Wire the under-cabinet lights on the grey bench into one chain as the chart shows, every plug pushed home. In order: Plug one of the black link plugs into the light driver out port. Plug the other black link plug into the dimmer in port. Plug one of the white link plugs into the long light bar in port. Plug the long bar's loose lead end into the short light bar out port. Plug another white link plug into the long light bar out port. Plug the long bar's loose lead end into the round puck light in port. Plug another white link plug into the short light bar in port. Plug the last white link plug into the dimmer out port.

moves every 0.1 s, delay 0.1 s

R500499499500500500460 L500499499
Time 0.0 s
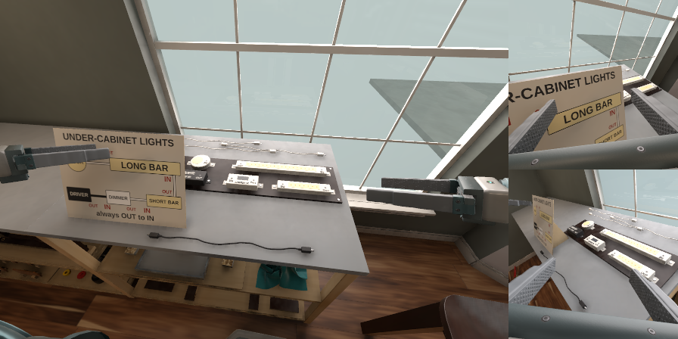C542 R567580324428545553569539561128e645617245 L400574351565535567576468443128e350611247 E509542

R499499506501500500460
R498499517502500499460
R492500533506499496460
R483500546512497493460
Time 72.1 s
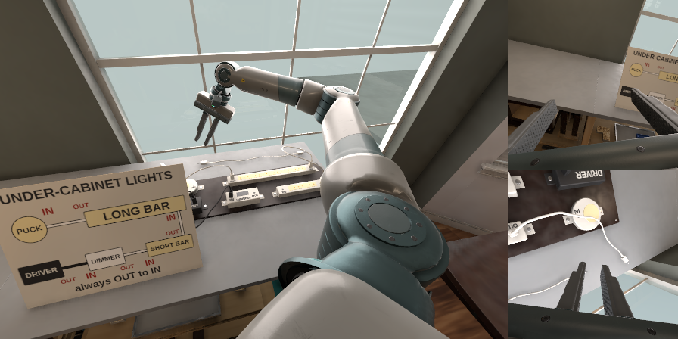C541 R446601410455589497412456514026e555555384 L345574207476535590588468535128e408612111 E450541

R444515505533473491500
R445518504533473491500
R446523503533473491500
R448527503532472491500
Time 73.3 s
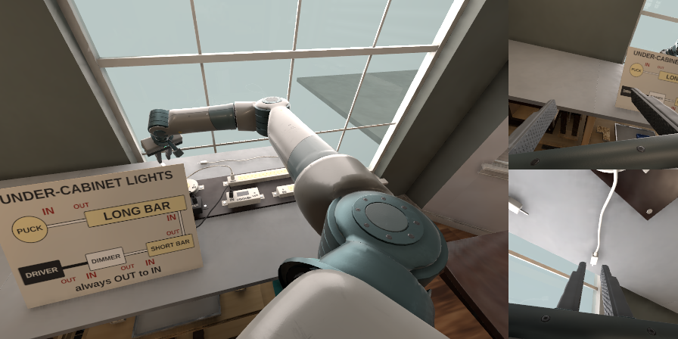C541 R402626413462583541426500432026e513563384 L345574207476535591588468535128e409612111 E450541

R501500500
hold
hold
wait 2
R502499501
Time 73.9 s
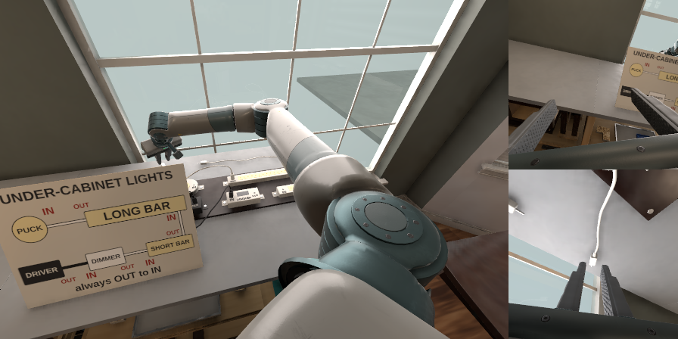C541 R402627413462583541426500432026e512564384 L345574207476535591588468535128e408612111 E450541

hold
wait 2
R498506503500501500500
R495513506500503500500
R491522510
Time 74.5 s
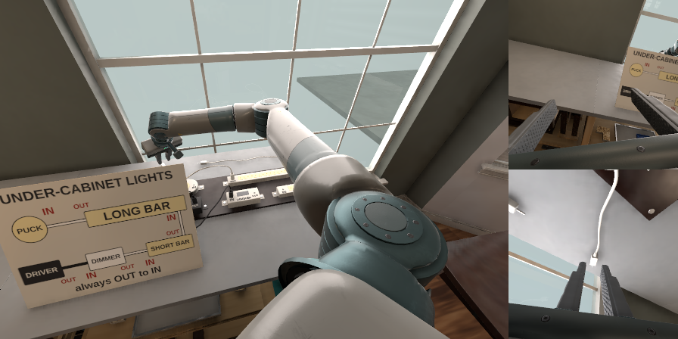C541 R402628414462583541426500432026e512564384 L345574207476535591588468535128e408612111 E450541

R489527513500503500500
R489526512
R491522511
R494516508
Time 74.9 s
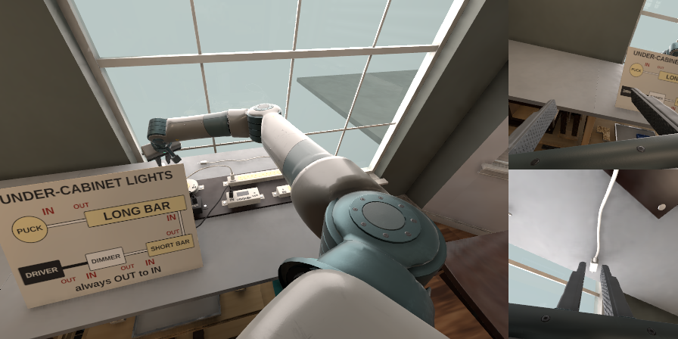C541 R398636418464583542424500435026e506569382 L345574207476535591588468535128e409612111 E450541

R496511506
hold
hold
hold
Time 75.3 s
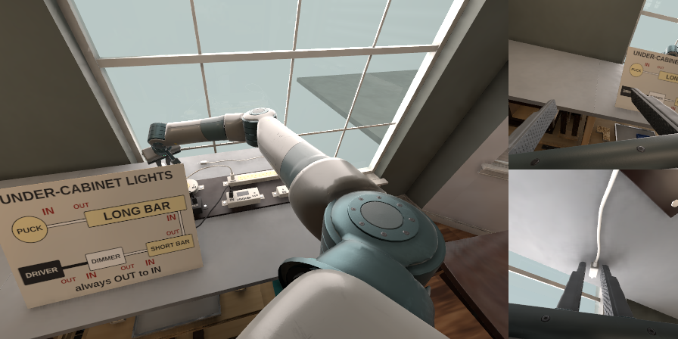C541 R396640420464583542424500435026e505570381 L345574207476535591588468535128e409612111 E450541

R501500500500500500474
hold
hold
hold
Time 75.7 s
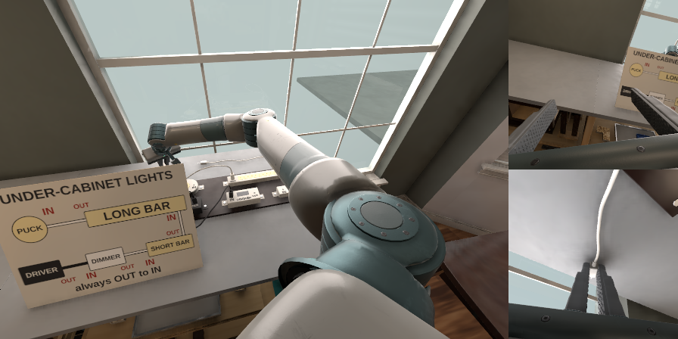C541 R396640420464583543424500435013e505570381 L345574207476535591588468535128e408612111 E450541

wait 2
R503491499
R507481498499501501500e505489503
R515467497495505501500e510479506
R523459496488511502500e515476507
R529459494480517503500
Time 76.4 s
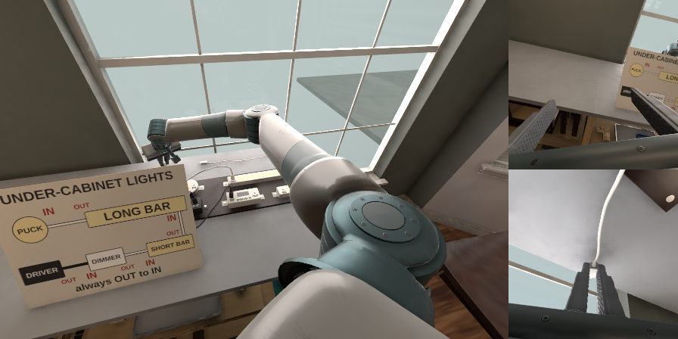C541 R399634419464584542422498437013e506568382 L345574207477535591588468535128e409612111 E450541

R531463491473522505500
R533469488468526506500
R533473485466527506500
R535475483464526506500
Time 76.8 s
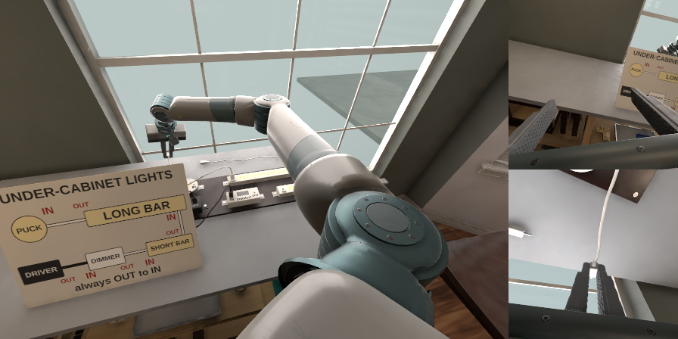C541 R409622416468592522409477465013e515561384 L345574207477535591588468535128e408611111 E450541

R535477481464525506500
R536479479463525507500
R536481476463524506500
R537483474462523506500
